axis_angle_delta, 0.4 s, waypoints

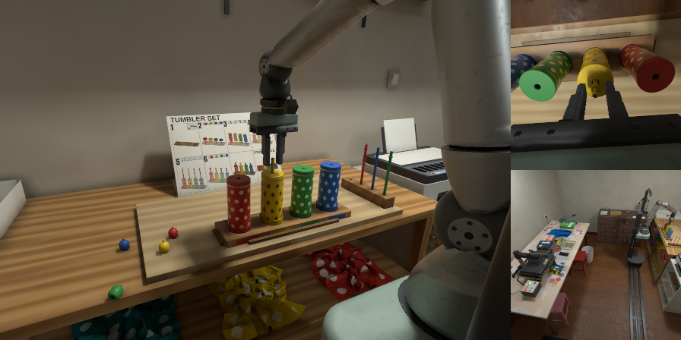R 456 115 210, 1 0 -100, 0 100 0, 26. Base. Camera -148 447 419, 86 -40 -33, -42 -91 1

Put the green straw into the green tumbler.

position: -0.1 -1.6 3.3
base: 0.0 0.0 0.0
